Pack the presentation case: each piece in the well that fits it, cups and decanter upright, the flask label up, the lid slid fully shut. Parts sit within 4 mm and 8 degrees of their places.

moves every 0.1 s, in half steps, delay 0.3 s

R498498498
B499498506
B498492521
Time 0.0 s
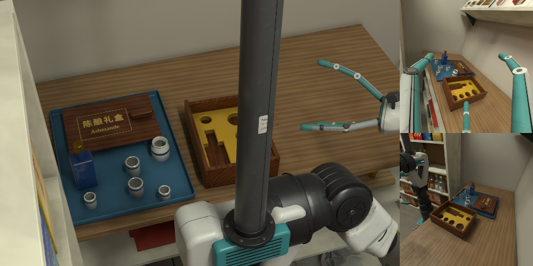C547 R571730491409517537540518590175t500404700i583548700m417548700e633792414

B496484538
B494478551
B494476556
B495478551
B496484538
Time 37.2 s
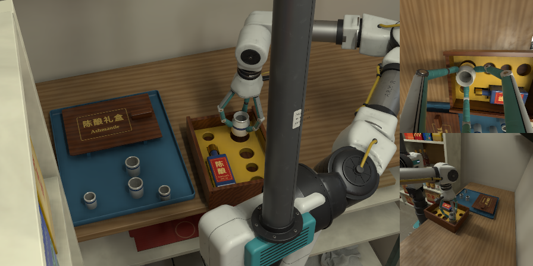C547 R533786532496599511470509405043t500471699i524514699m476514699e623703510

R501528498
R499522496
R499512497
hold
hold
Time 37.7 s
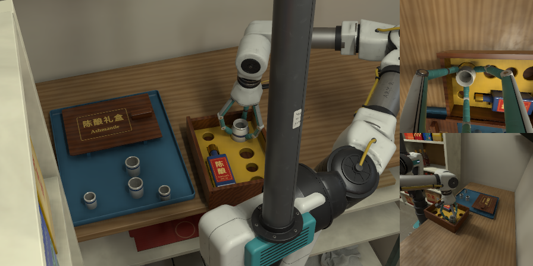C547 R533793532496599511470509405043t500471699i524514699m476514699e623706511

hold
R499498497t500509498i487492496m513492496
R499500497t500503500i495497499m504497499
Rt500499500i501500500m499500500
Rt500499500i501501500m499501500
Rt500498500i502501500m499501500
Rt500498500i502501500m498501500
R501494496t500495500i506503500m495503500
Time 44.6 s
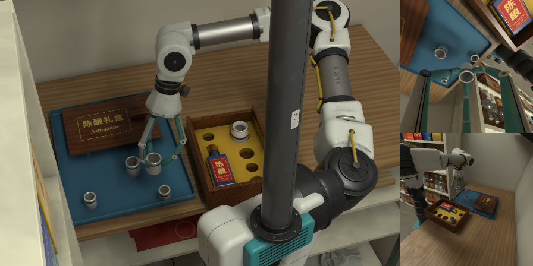C547 R479771486483596476548487413033t500478699i520512699m480512699e577698523

R550498502503454499500
R551498500503456499500
R551498500503456499500
R551498500503454499500
R552498503503454499500
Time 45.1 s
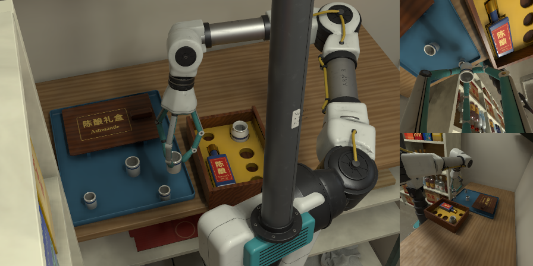C547 R491771487492596473575488435033t500478699i520512699m480512699e584701523

R551498500503454499500e528504497
R551498500503456499500e527502496
R551498500503454499500e527502496
R551498500503454499500
R552498501503454499500
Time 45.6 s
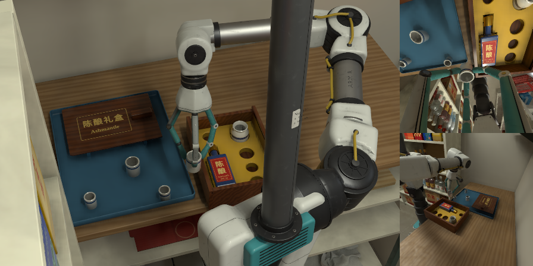C547 R503771488501596473593489464033t500478699i520512699m480512699e589702523

R551496500502456501500
R551496498503456499500
R551498500503454499500
R551498500503454499500
R551498498503454499500
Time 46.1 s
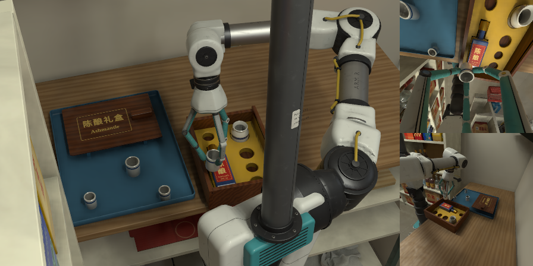C547 R515771488510597477599490498033t500478699i520512699m480512699e595703522

R553498499503456499500e539502490
R551498498503454499500e537500489
R553496499503456499500
R551498498503454499500
R552498501503456499500
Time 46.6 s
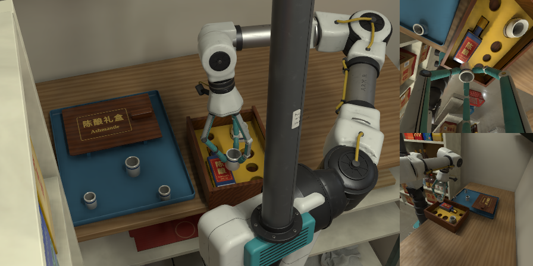C547 R528771489517597484594489533033t500478699i520512699m480512699e602704520

R551504498502456501500
R545526498500462500500
R535552497501468498500t500509498i487491495
R520558498501480498500
R509548497
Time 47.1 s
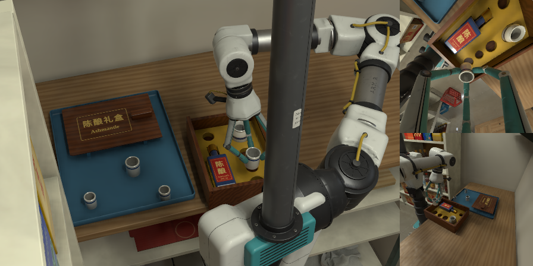C547 R540773490521598492578489562033t500478699i520512699m480512699e610706517

R501530496
R499516496
R499506497m512493497
Rt500510497
Ri486491495m513492496
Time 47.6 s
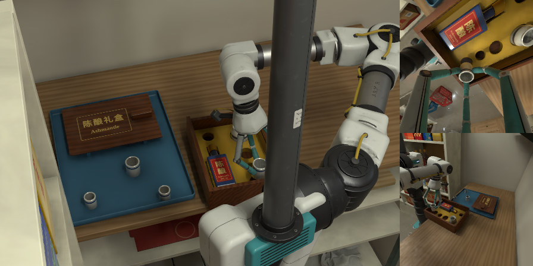C547 R542783490522597494572488569033t500477699i520511699m480511699e611711517

R499498497
hold
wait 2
R497506497499500496500e495498503
R497516497497500491500e483500507
R496526499497500491500
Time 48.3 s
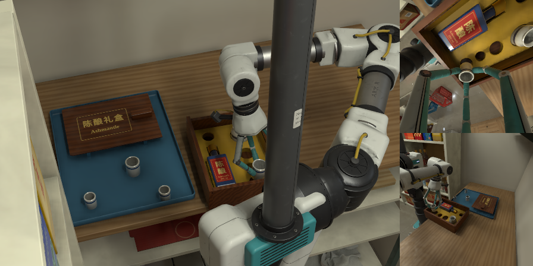C547 R542783490522597494572488568033t500477699i520511699m480511699e612711517

R496530499
R499534497501500498500
R501532496
R501530498
R499524496
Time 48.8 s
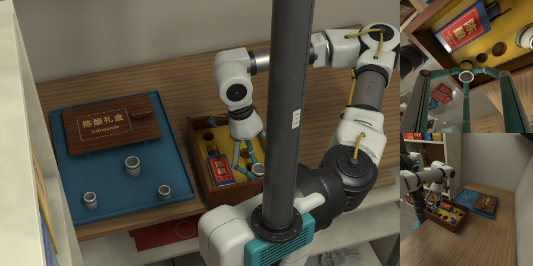C547 R542789490527596492571486569033t500477699i520511699m480511699e608712519

R499514497
hold
hold
hold
R499500497t500505499i493495498m507496498
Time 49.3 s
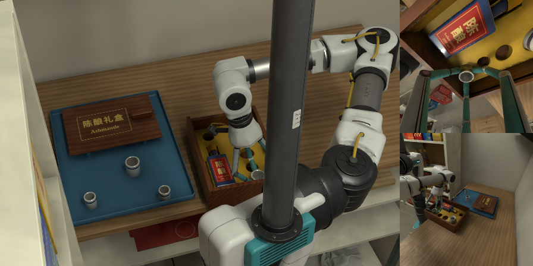C547 R542794490527596493571485569033t500477699i520511699m480511699e607715520

Rt500501500i500500501m500500501
Rt500499500i501500500m499500500
Rt500498500i501501500m499501500
Rt500498499i502501499m499501499
Rt500497500i502501500m498501500
R499494497t500495500i505502500m496502500
R499488497t500496501i504502500m496502500
R499474497i503502500m497502500
R499458496
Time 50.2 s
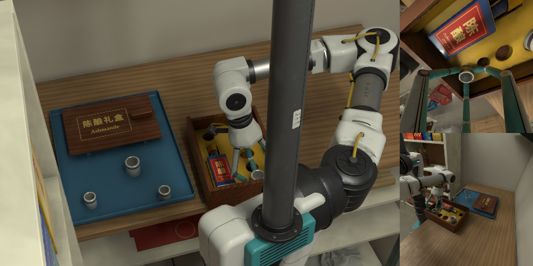C547 R542794490527596493571485569040t500473699i523513699m477513699e607715520

R495434496501500503500t500499500
R487414494502498507500e511464491
R465420490502494520500e518464489
R446438486502490532500
R432462483501488540500
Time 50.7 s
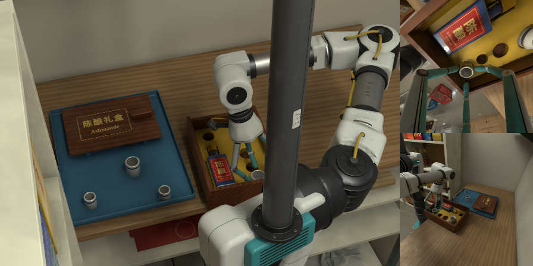C547 R542786490526596493571486569048t500469699i526515699m474515699e608710519

R425476483502488543500
R420484481502486545500
R414488480504486544500
R400492477507484536500
R384496474509482524500e424488525
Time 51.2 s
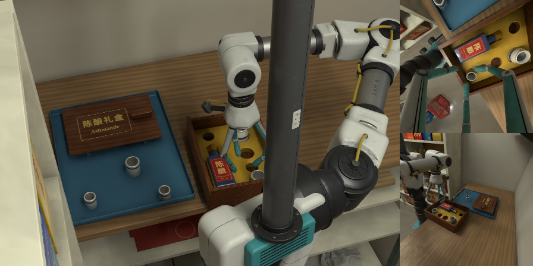C547 R527775488501600496567503574049t500469699i526515699m474515699e611708517

R368502472512480508500
R362506472515478494500
R369510471517480487500
R384512474516482484500
R420520481512488489500
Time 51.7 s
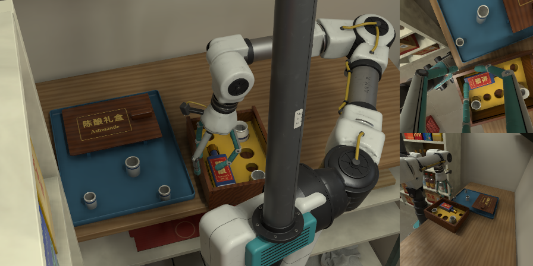C547 R502774484482598500555510583049t500469699i526515699m474515699e588704523

R455526489508494494500e440500497
R485524495e478502497
R494514498
R499506497500500500500
hold
